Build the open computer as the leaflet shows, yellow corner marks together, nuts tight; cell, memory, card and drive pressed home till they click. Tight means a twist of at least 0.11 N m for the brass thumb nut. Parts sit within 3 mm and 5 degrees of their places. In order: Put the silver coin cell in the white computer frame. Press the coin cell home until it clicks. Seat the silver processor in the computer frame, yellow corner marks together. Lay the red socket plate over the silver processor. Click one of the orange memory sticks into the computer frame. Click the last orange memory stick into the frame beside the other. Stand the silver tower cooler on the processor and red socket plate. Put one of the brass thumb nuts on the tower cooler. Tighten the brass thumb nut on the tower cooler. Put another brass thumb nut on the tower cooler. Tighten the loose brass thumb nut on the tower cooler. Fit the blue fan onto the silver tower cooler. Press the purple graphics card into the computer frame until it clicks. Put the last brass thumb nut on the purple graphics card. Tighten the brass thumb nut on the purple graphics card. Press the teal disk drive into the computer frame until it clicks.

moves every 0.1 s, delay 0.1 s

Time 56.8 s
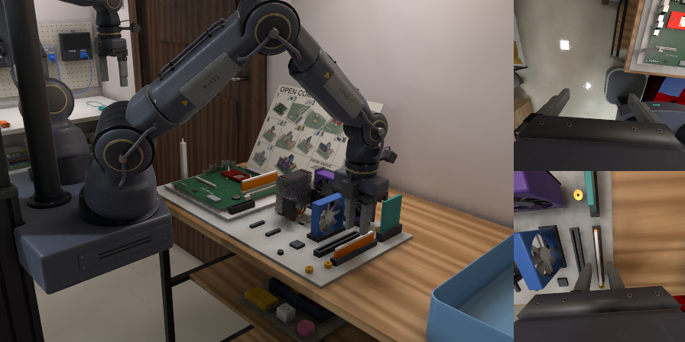C520 R553623488499600500565500424028e503511461 L394564614500600500567500425110e342486558

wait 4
R499499500
hold
hold
R499510500e506507498
R499520500
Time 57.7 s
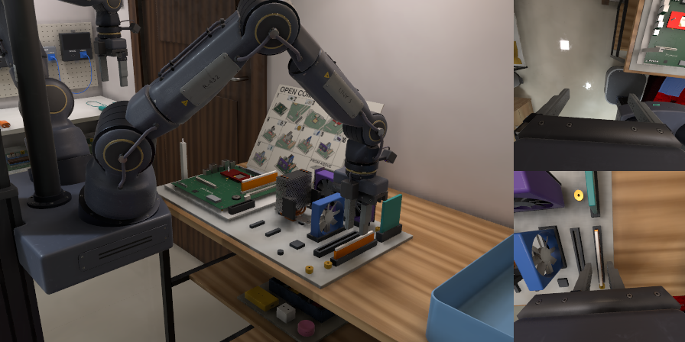C520 R553623489500600500565500424028e503511461 L394564614500600500567500425110e342486558

R499522500
R499517500
R499509499
hold
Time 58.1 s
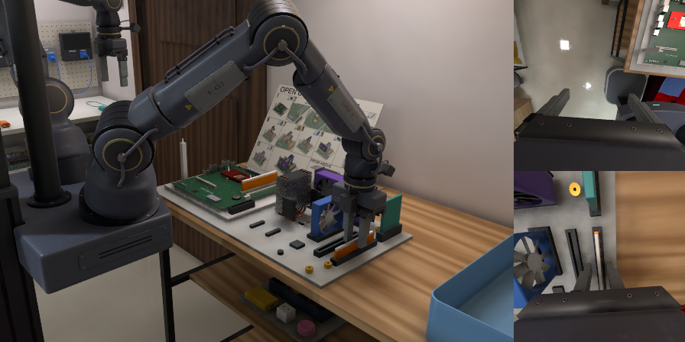C520 R553631489500600500565500424028e507516462 L394564614500600500567500425110e342485559

hold
R499499500501500500472
hold
hold
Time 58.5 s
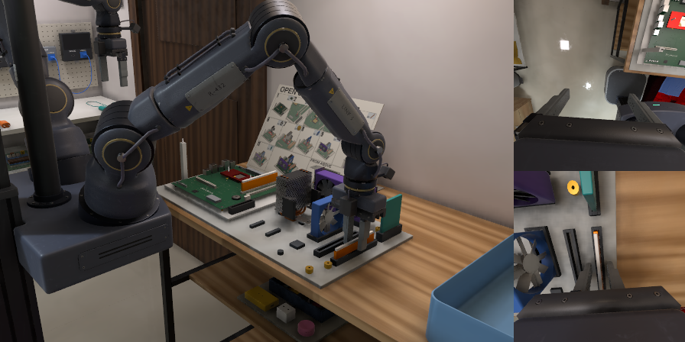C520 R553632489500600500565500424028e507516461 L394564614500600500567500425110e342485558

hold
hold
hold
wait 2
R499486500
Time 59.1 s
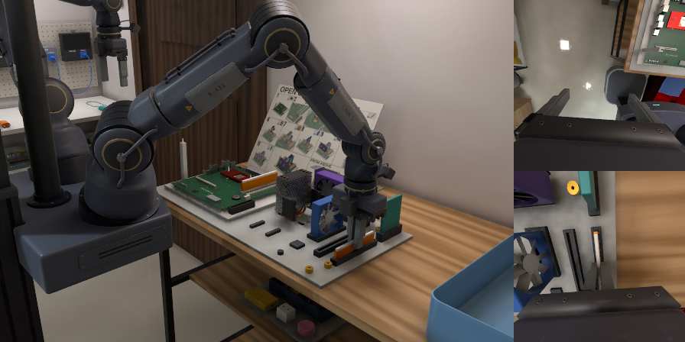C520 R553632489500600500565500424006e507516461 L394564614500600500567500425110e342485558

R499471500
R499458500
R499450500
R497448503
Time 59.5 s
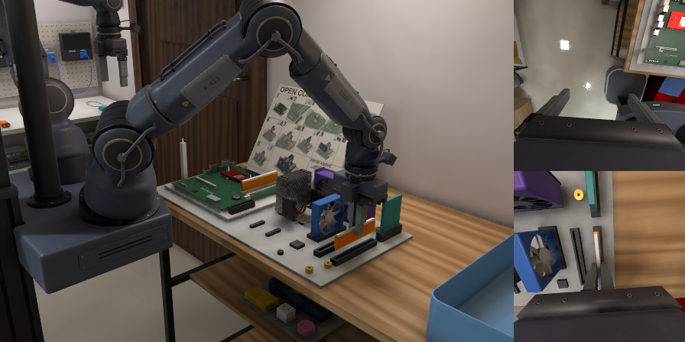C520 R553621489500600501565501424006e502510460 L394564614500600500567500425110e342485558

R494448509
R487456521
R480469532
R476483540
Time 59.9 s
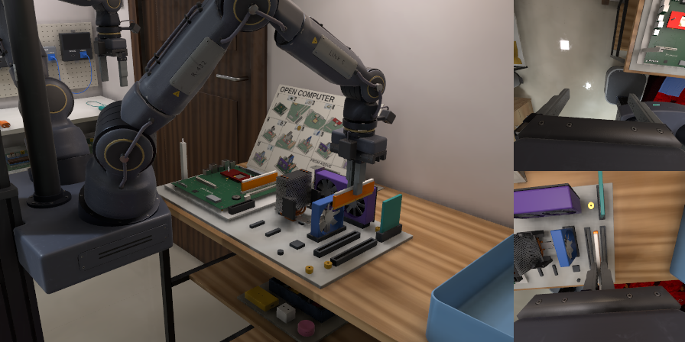C520 R550600494500600501565501424006e493500459 L394564614500600500567500425110e342485559

R473494544
R472501546
R471502547500500500500
R472502546
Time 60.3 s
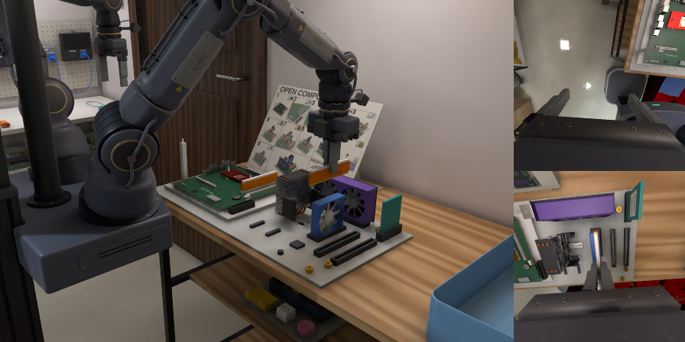C520 R539596513500600500565500424006e490498466 L394564614500600500567500425110e342485559

R471502546e503504522
R471502546e504505523
R472502544
R472502546
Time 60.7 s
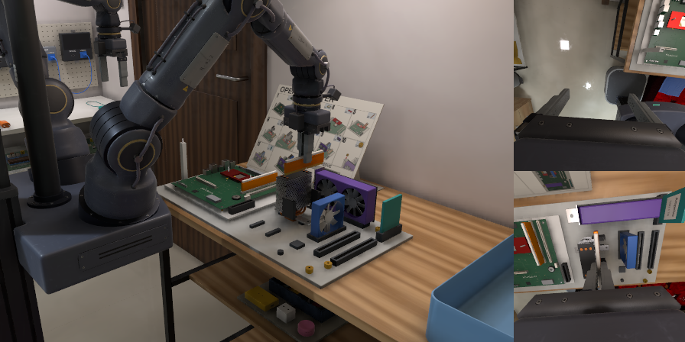C520 R527597533500600500565500424006e491499476 L394564614500600500567500425110e342486558

R472503546
R472504546
R472507544
R475517540
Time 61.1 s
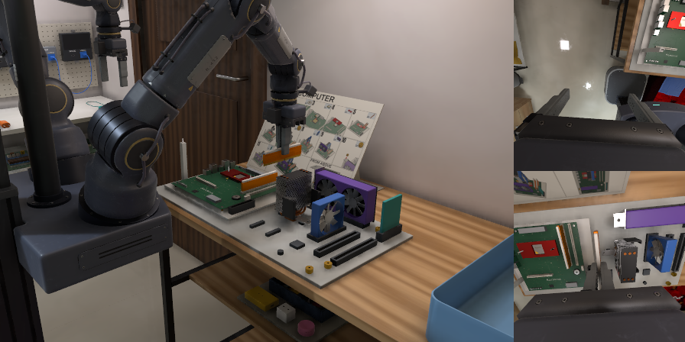C520 R515599554500600500565500424006e491502490 L394564614500600500567500425110e342485558

R479528534
R487538521
R493544511
R497537503
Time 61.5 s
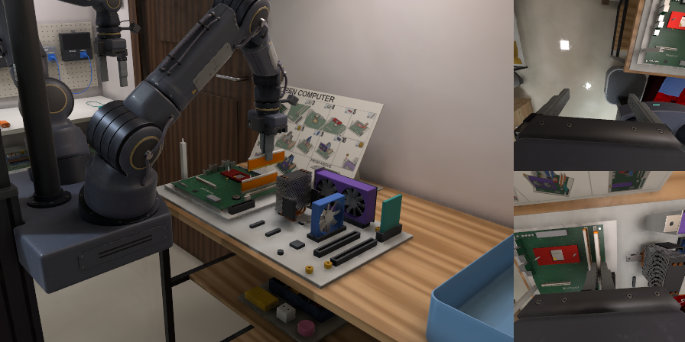C520 R506611569500600500565500424006e491509505 L394564614500600500567500425110e342485558

R499527500
R500513499
hold
hold
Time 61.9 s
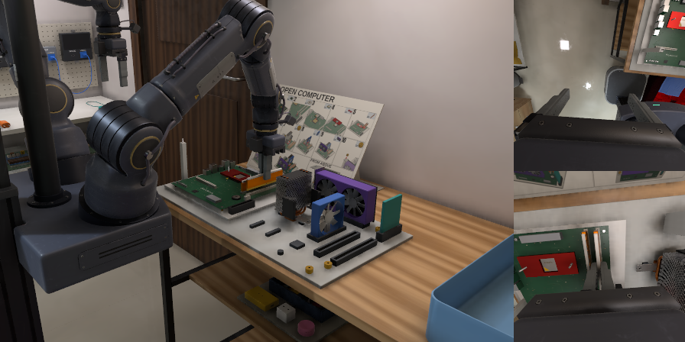C520 R505623570500600500565500424006e493515510 L394564614500600500567500425110e342485558

hold
hold
R500499498
hold
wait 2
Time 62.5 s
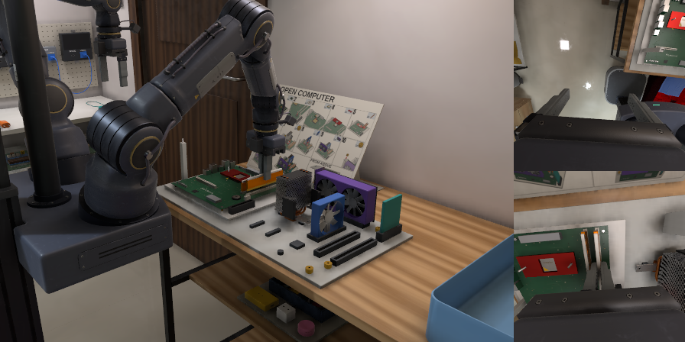C520 R505623569500600500565500424006e493515510 L394564614500600500567500425110e342485558

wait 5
R500503499e504505500
R500507499
R500508499
R501506499
R500504499
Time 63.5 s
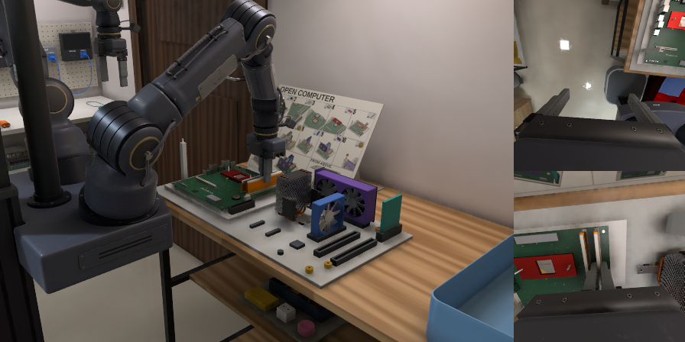C520 R506625569500600500565500424006e494517510 L394564614500600500567500425110e342486558

hold
hold
R500506499
R500510499
R500514499
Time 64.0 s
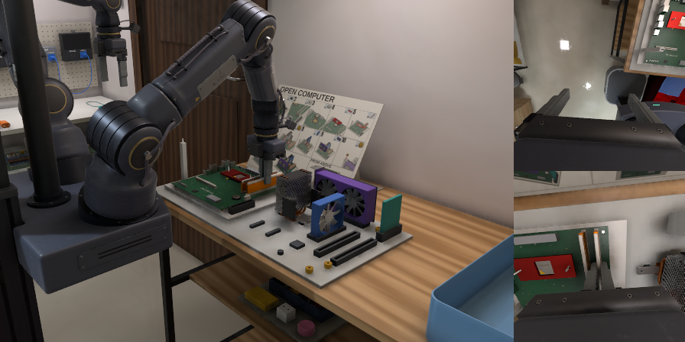C520 R506626569500600500565500424006e495517510 L393564614500600500567500425110e342485558

R500518499
hold
hold
R500512499
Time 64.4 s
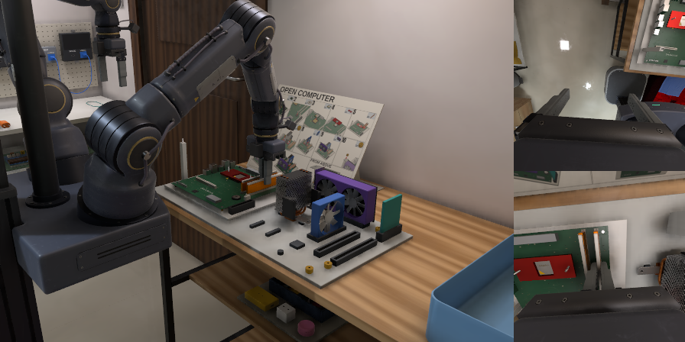C520 R506626569500600500565500424006e495518511 L393564614500600500567500425110e342485559

R500507499
R500502499
R500498499
R500497499
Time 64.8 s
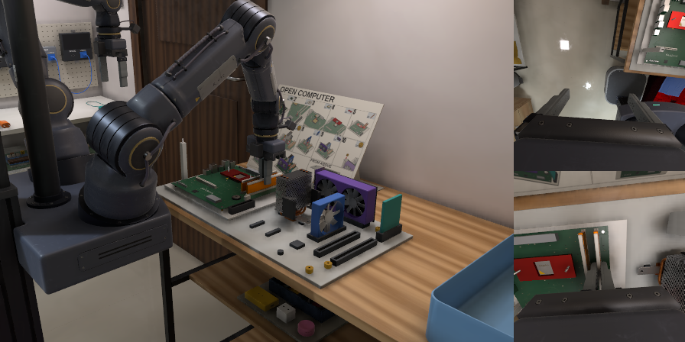C520 R506626569500600500565500424006e494517510 L394564614500600500567500425110e342486559

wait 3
R500498500
R500499500500500500510
R500499499500500500509
hold
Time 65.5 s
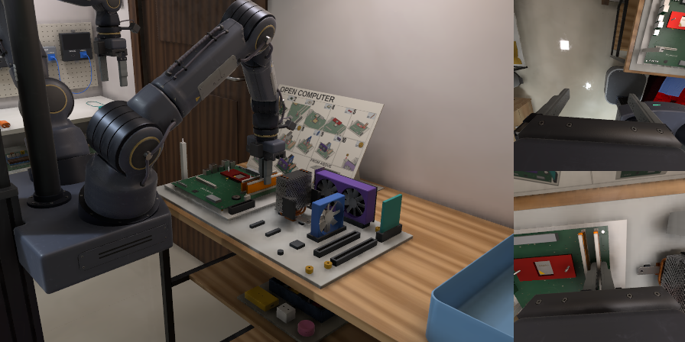C520 R506626569500600500565500424006e494517510 L394564614500600500567500425110e342486558

hold
hold
R499500499
hold
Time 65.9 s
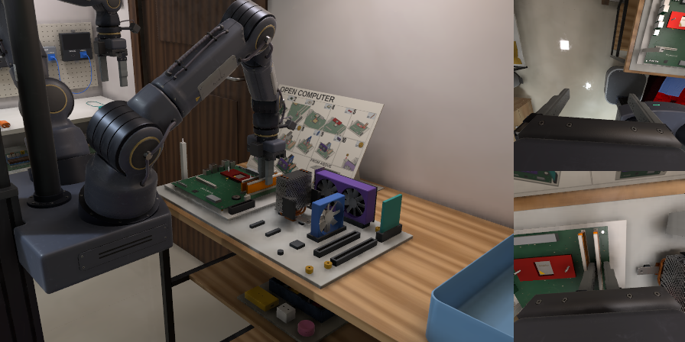C520 R506626569500600500565500424016e494517510 L394564614500600500567500425110e342486558

hold
hold
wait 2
R500488499
R501474498
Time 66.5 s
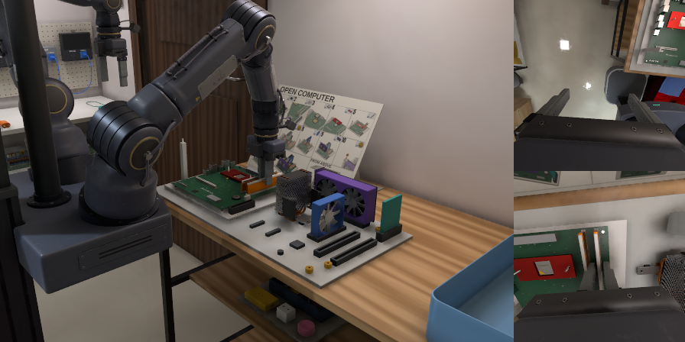C520 R506626569500600500565500424015e494517510 L394564614500600500567500425110e342486558

R504464490
R508462480500500500540
R515467468500501500540
R519475460500500500540
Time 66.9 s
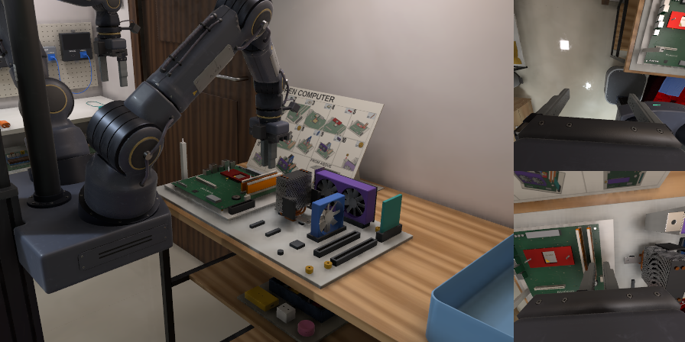C520 R508611564500600500565500424015e492509502 L394564614500600500567500425110e342486558

R520480457500500500540
R521481456500500500535
R520482458
R518485462499500500500
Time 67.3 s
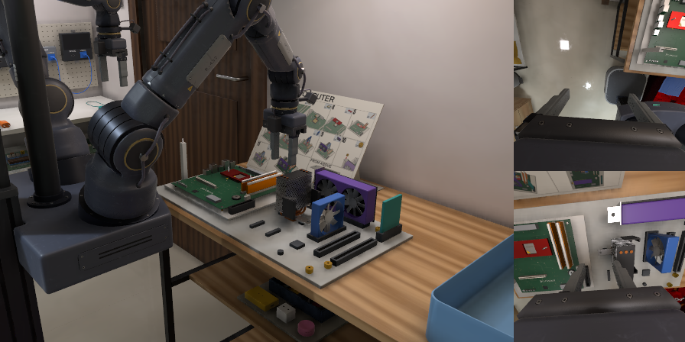C520 R517602545500600501565500424058e491501486 L394564614500600500567500425110e342486558

R513495472e501497481
R507505483
R503506493
hold
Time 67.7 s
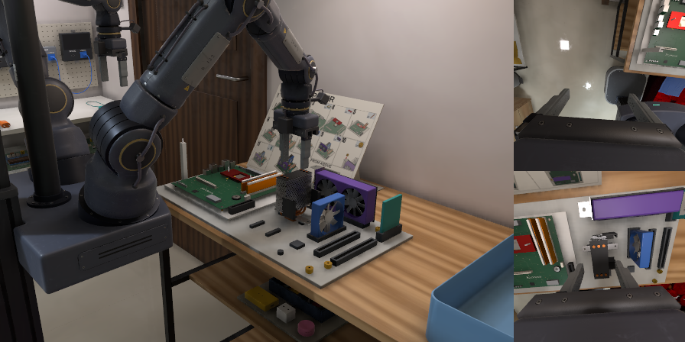C520 R522601534500600500565500424058e491499477 L394564614500600500567500425110e342485559

hold
hold
hold
R499509499
R499519499
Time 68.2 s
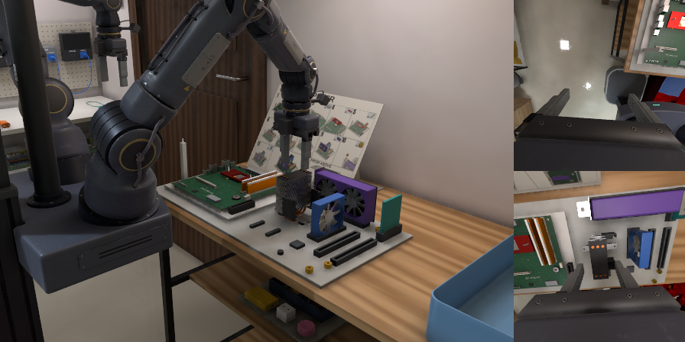C520 R523601535500600500565500424058e491499477 L394564614500600500567500425110e342485558

R500524499
R500524500
R499521499
R499514499
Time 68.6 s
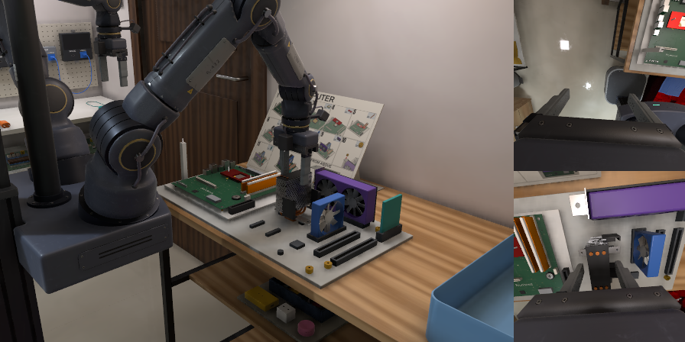C520 R523612535500600500565500424058e495503481 L394564614500600500567500425110e342485558

R499506499
hold
hold
R500500500500500500460
R500500500500500500460
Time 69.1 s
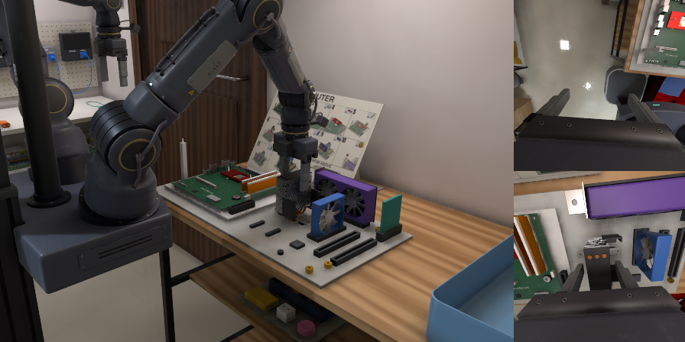C520 R523615534500600500565500424058e496504482 L394564614500600500567500425110e342485558

R499499499500500500460
R499499499501500500460
R499499499501500500462
hold
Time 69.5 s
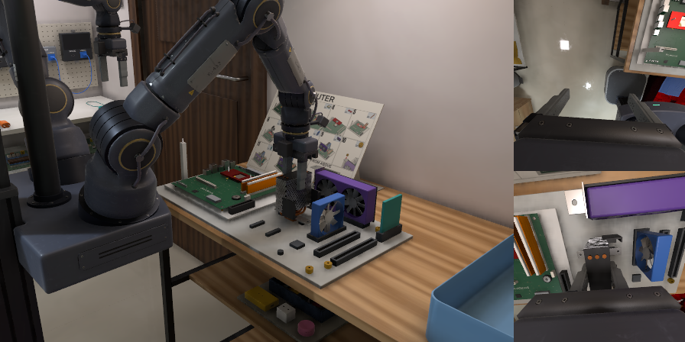C520 R523615534500600500565500424036e496504482 L394564614500600500567500425110e342485558

hold
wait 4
R499486501
R498472503
R492462513500500500500
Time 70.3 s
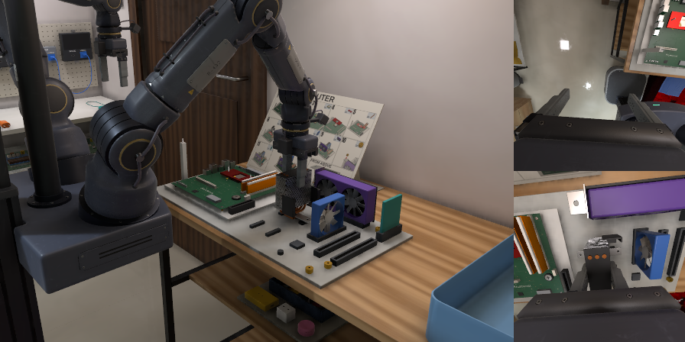C520 R522611535500600500565500424036e495503481 L394564614500600500567500425110e342485558

R484462524
R477470536
R472484542
R470492545
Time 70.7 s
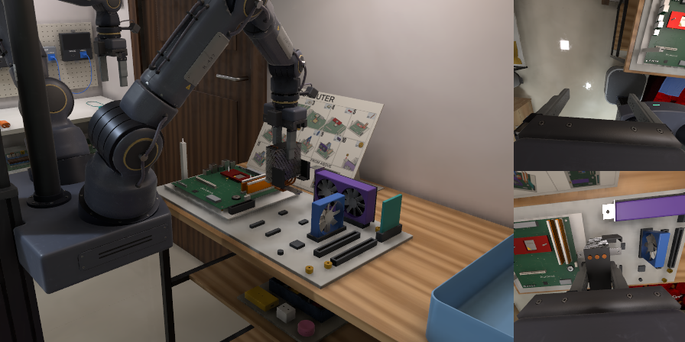C520 R513598549500600500565500424036e489499486 L394564614500600500567500425110e342485558

R470493546
R471494544
R471494544e495511532
R470494544
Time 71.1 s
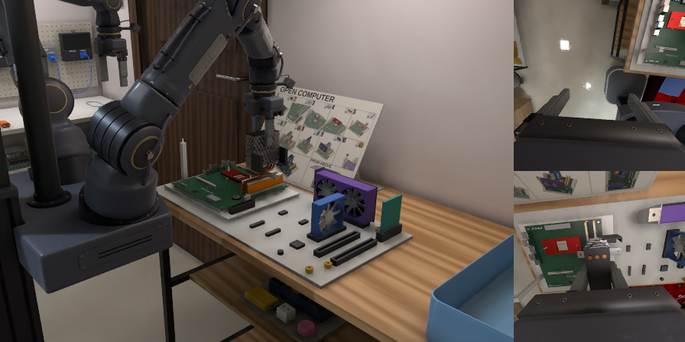C520 R502596567500600499565500424036e487501497 L394564614500600500567500425110e342485558

R470495545
R472501543
R476508537
R484515522
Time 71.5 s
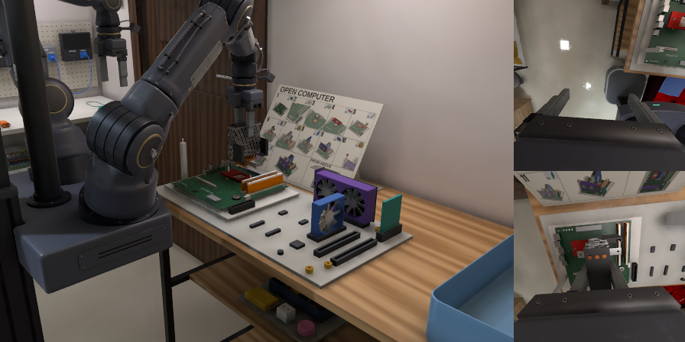C520 R489596587500600499565500424036e483507512 L394564614500600500567500425110e342486558

R493518509
R500512500
hold
hold
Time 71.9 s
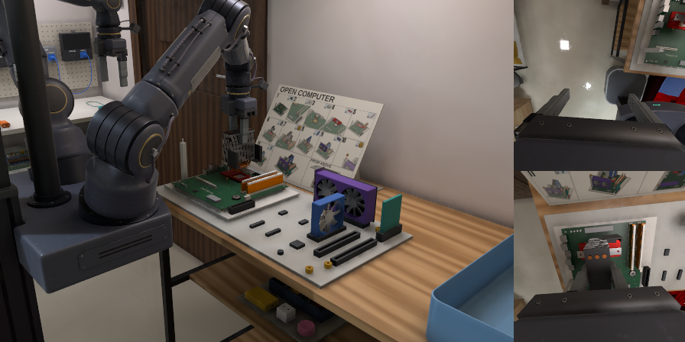C520 R487602591500600500565500424036e481512519 L394564614500600500567500425110e342486558

hold
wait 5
R500501499
R499504498
R500506498
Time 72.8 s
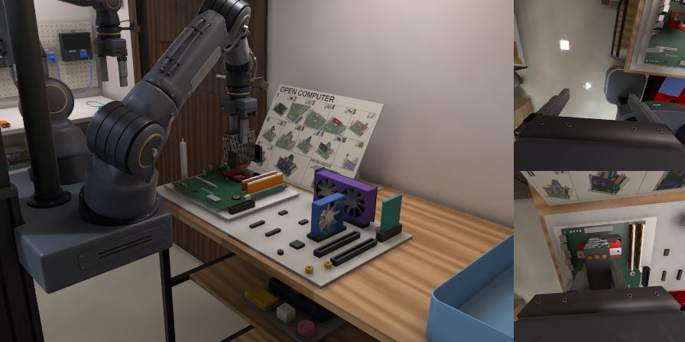C520 R487603591500600500565500424036e481512519 L394564614500600500567500425110e342486558

R500504499
R500501499
hold
hold
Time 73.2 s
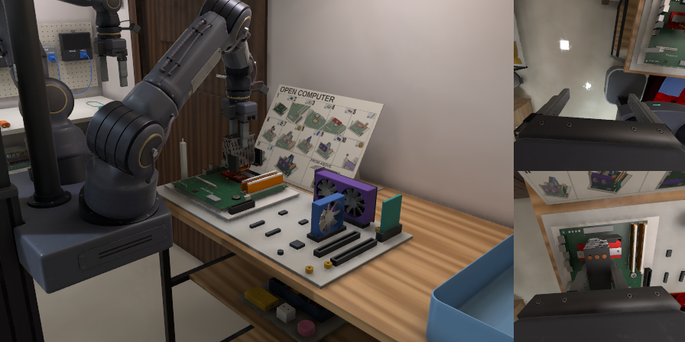C520 R487605591500600500565500424036e482513520 L394564614500600500567500425110e342486558

hold
R500503499
R500507499
R500506498
hold
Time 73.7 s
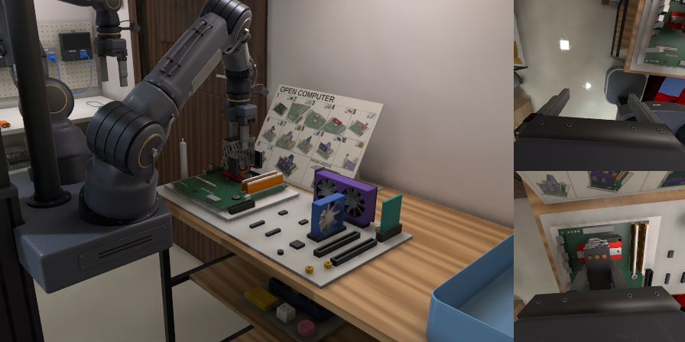C520 R487607591500600500565500424036e482514521 L394564614500600500567500425110e342486558

hold
R500500499500500500512
hold
hold
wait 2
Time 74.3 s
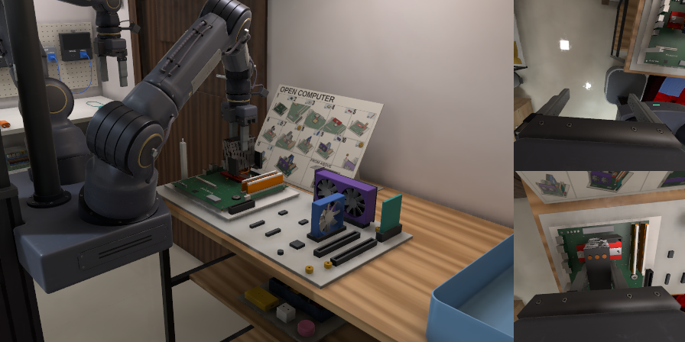C520 R487607591500600500565500424036e482514521 L394564614500600500567500425110e342485558

hold
hold
hold
R499486499
R500472497500500500486
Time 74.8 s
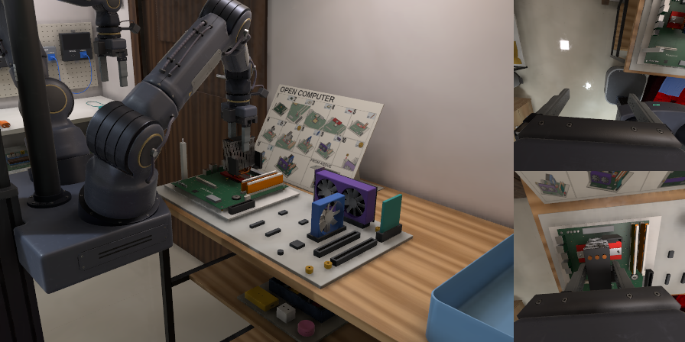C520 R487607591500600499565500424048e482514521 L394564614500600500567500425110e342486558

R503462490
R508462481
R514481466499499502500
R519503454498500503500e517490468
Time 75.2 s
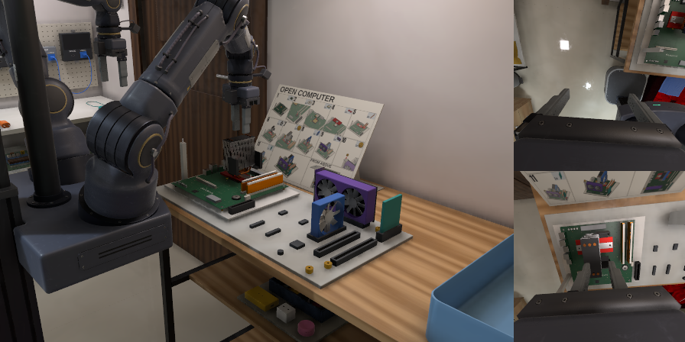C520 R489592586500600500565500424034e481507514 L393564614500600500567500425110e342486558

R522514450497500503500
R521516450497500504500
R520516450496500504500
R520516449496500504500
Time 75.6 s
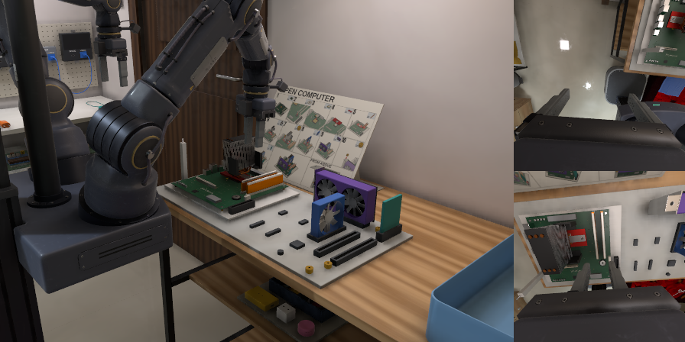C520 R498599564494600496565500424034e488503500 L394564614500600500567500425110e342485558

R521516449496500504500
R521515451497500504500
R520515452497500504500
R520516450496500504500
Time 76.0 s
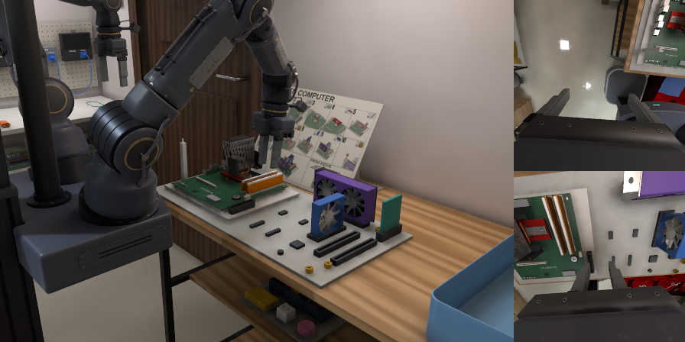C520 R507606542488599490565500424034e492503489 L394564614500600500567500425110e342485558

R521516450496500504500
R521516450496500504500
R520516450496500504500e512508479
R520516449496500504500
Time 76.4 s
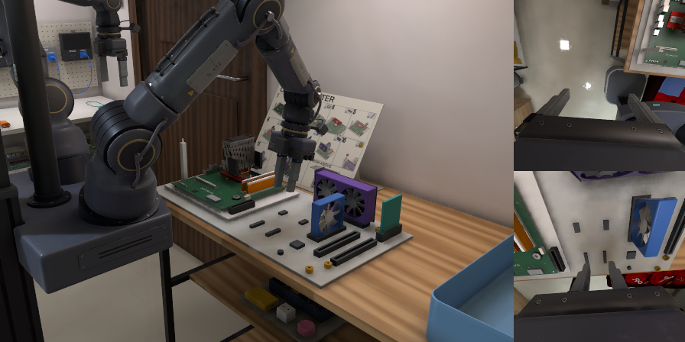C520 R516613521482597485565500424034e496504480 L394564614500600500567500425110e342485558

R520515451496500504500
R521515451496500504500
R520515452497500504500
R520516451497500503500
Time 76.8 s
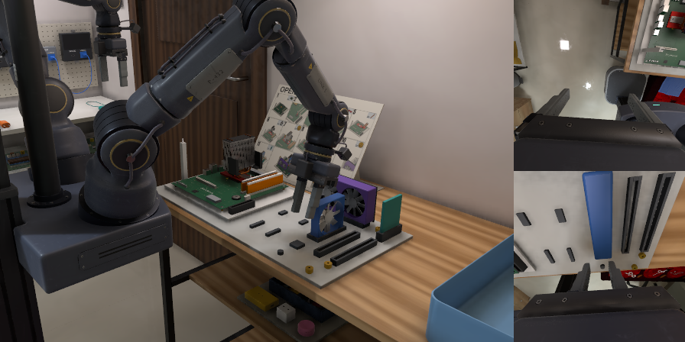C520 R526620499475595479565501424034e501508472 L394564614500600500567500425110e342485558

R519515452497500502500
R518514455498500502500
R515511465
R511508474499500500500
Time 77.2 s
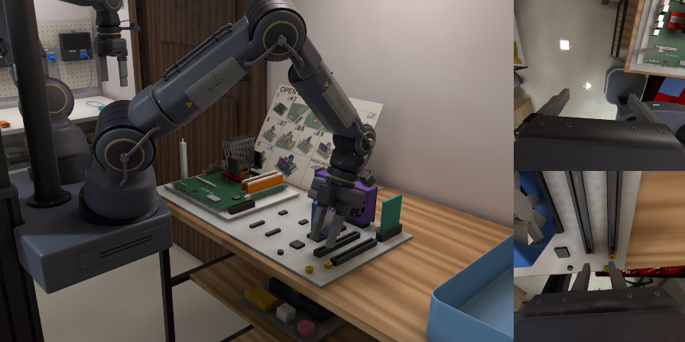C520 R534627479471593477565501424034e506514465 L394564614500600500567500425110e342485558

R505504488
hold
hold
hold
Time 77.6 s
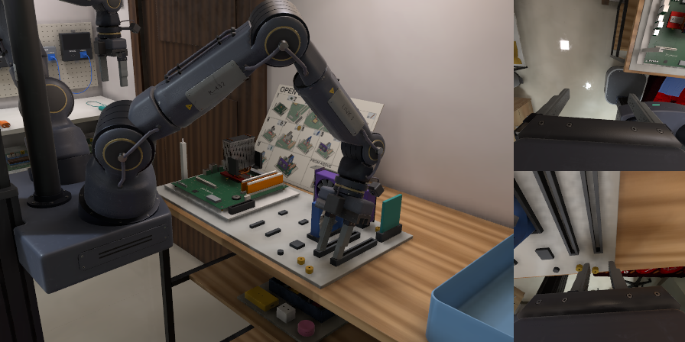C520 R536629474471593476565500424034e507516463 L394564614500600500567500425110e342485559

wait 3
R499499500
hold
hold
R494499501500496500500
R490499503500491500500
R488499503500486500500
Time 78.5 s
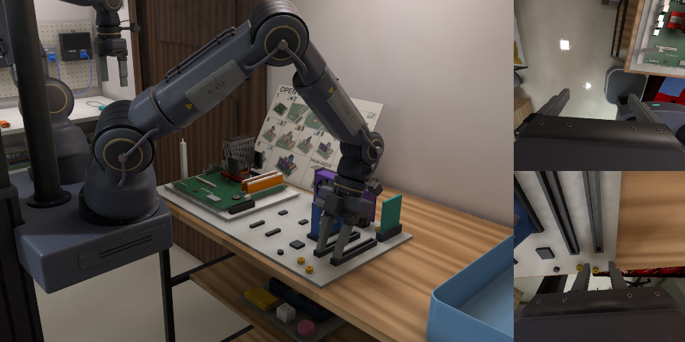C520 R535629474472593475567500425034e507515463 L394564614500600500567500425110e342485559

R488499503500483500500
R489499502500482500500
R489499503500481500500
R488500503500481500500e496495501
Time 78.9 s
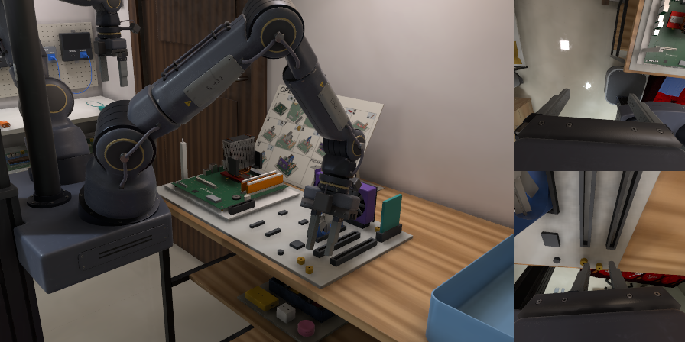C520 R531629476479593469582500443034e504512465 L394564614500600500567500425110e342485559

R489500503500482500500
R489499502499482500500
R490499503500483500500
R489499502500487500500
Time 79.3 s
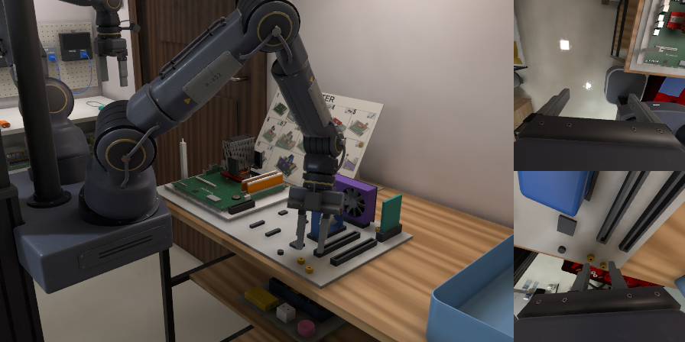C520 R525629478489593464596500472034e502509466 L394564614500600500567500425110e342485559

R490499502500491500500
R494499501
hold
R499500500500500500500
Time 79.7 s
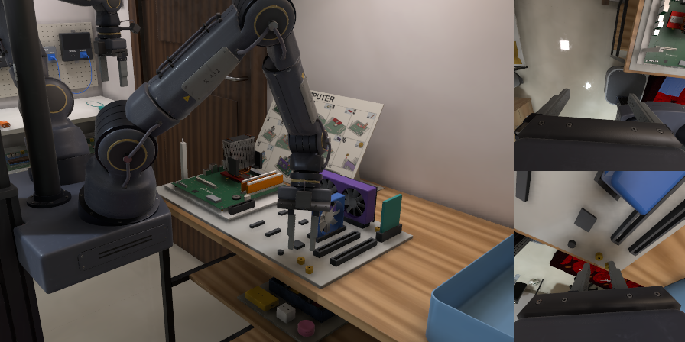C520 R522628478494593463599500483034e501508467 L394564614500600500567500425110e342485559

hold
R500501499
R500508499
R500516499
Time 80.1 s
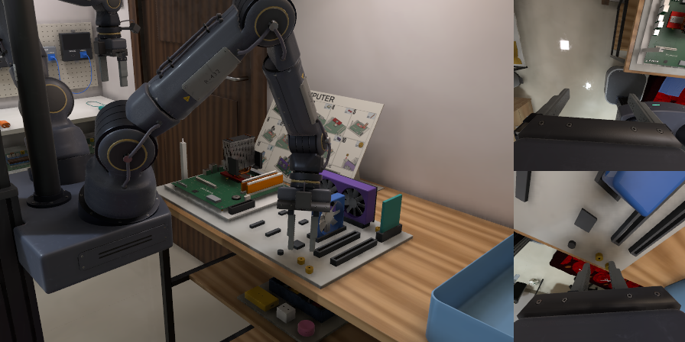C520 R522629478494593463599500484034e501508467 L394564614500600500567500425110e342485559

R499517499
R499513499
hold
R499501499
